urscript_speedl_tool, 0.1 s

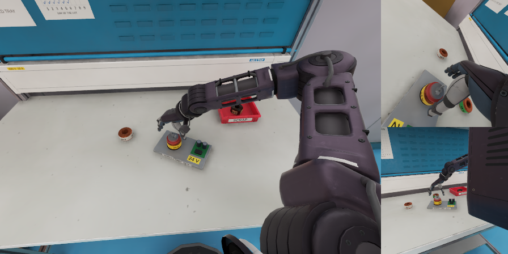R -68 453 380, 0 100 0, -90 0 44, 81, tips 13 -10 103, 18 89 104, 3 89 105, -11 90 102, -24 88 86. Base. Head -28 48. Camera 546, 0 74 67, 100 0 0

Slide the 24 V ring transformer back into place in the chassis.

speedl(in_tool([0.002, -0.001, -0.182, 0.00, 0.00, 0.00]), a=5)
rq_move(0)
set_thumb([0.000, 0.000, 0.000])
set_index([0.000, 0.000, 0.000])
set_middle([0.000, 0.000, 0.000])
set_ring([0.000, 0.000, 0.000])
set_little([0.000, 0.000, 0.000])
set_base([0.000, 0.000, 0.00])
set_head([0.00, 0.00])
